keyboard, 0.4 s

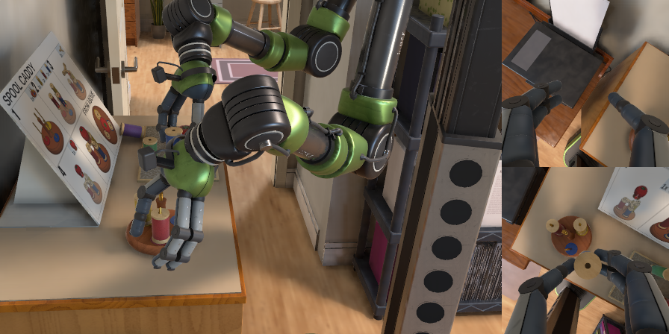R -118 476 982, -26 94 -21, -64 0 77, 24, tips 0 -20 145, 12 21 147, -12 21 147. L -112 471 646, -41 87 -29, -59 0 81, 67, tips 0 43 145, 12 -42 146, -12 -42 146. Base. Camera 1629, 2 47 88, 100 -5 0

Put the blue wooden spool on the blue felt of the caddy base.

R> d8 f25 s31 q3 x15
